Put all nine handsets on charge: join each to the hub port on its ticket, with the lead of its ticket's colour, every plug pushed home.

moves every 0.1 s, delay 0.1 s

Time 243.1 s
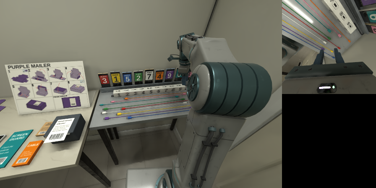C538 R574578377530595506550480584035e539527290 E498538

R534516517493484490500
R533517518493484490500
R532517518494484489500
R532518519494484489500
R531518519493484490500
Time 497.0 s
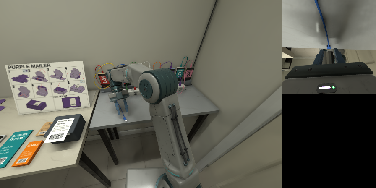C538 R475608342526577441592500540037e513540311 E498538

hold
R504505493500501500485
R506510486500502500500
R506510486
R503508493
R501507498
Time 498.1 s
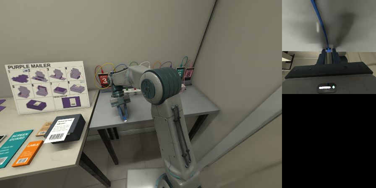C538 R477614337525577441592500539022e514538309 E498538

hold
hold
hold
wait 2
R501492501502500501500
R502483502505501502500
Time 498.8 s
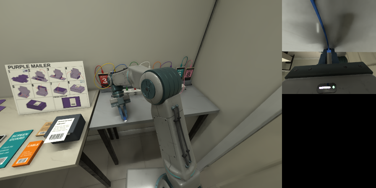C538 R477614337525577441592500539014e515538308 E498538

R506475505510501503500
R509474508513502503500
R514475512516502504500
R517478516517502505500
R520481518519502505500
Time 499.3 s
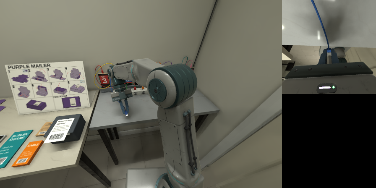C538 R482602341519589458593497536014e522530295 E498538

R521485519519502505500
R522487520519502506500
R523490522519502506500
R524492522520503505500
R525493522520503505500
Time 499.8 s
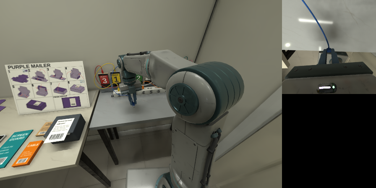C538 R493595351508599489595496531014e530525280 E498538

R525494522519502505500
R525495523519502506500
R525497523519502506500
R525497523520502506500
R525497523520503505500
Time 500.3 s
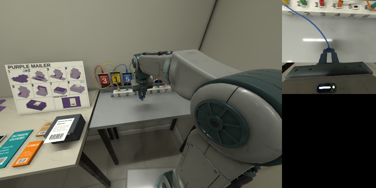C538 R506593363499597522597495525014e535524266 E498538

R525497524519503505500
R524498525519502505500
R523499526519502506500
R522500526520502506500
R520502529519503506500
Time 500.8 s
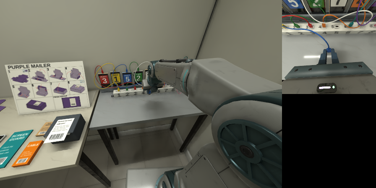C538 R518592375492584554598497520014e537524259 E498538

R515507533518503505500
R508512538516502505500
R501513539512501503500
R496512537508501502500
R494508531
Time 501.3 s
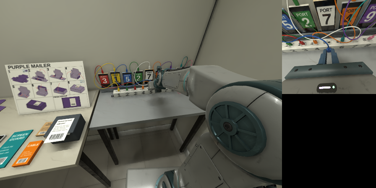C538 R523596393489566574599499516014e536524271 E498538

R495505522
R497501512
hold
hold
hold
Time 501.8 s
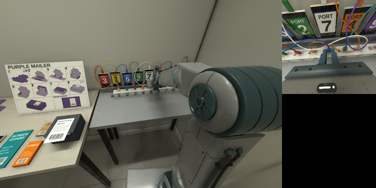C538 R522597401488564576599500515014e535524277 E498538

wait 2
R500501501
R500502503501500500500
R500503504
R500503503
R499503503500501501500
R500503503
